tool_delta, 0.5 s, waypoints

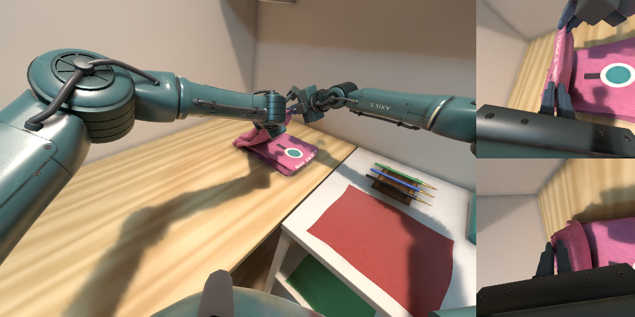R 205 270 634, -38 53 76, 38 84 -39, 7. L 100 269 529, 13 55 82, 51 68 -53, 6. Base. Camera 1204, 0 63 78, 100 0 0

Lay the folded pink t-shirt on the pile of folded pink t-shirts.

R509612467487495497498 L504615496490497491498 B500500500
